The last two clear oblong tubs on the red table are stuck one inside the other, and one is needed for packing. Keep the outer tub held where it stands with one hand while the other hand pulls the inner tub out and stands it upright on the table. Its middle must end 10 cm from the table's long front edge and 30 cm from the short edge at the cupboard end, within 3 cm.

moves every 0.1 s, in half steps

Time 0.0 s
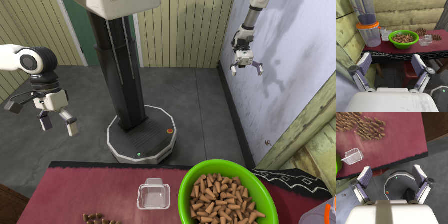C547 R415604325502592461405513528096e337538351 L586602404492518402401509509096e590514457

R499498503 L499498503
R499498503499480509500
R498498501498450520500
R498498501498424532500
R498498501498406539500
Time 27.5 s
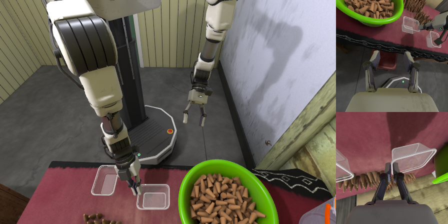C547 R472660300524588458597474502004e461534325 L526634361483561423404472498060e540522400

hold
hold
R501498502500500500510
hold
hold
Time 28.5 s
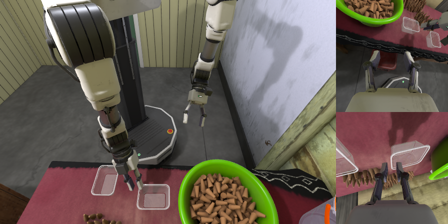C547 R471654303524588459597474502022e462528323 L526634361483561423404472498060e540522400

R485410526500500500538
R485402526
R490422520
R496458512
R499488504
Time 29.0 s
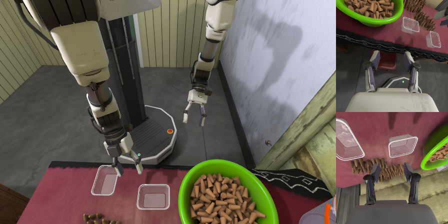C547 R468635308524588459597474502060e461510319 L526634361483561423404472498060e540522400

hold
hold
hold
R499496503
hold
hold
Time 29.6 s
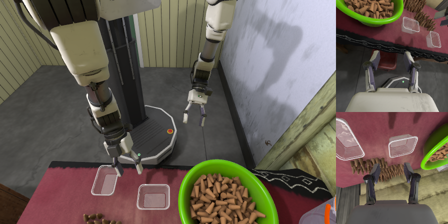C547 R468635308524588459597474502060e461510319 L526634361483561423404472498060e540522400

hold
hold
hold
hold
hold
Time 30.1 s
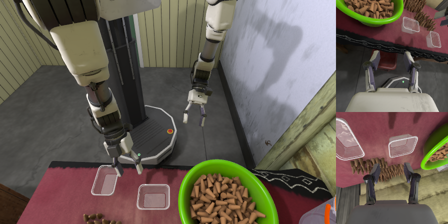C547 R468635308524588459597474502060e461510319 L526634361483561423404472498060e540522400

hold
hold
hold
hold
hold
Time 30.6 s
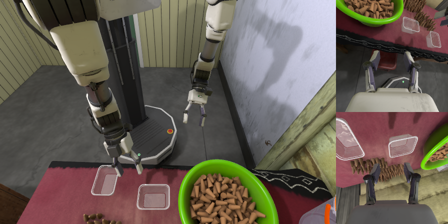C547 R468635308524588459597474502060e461510319 L526634361483561423404472498060e540522400

done
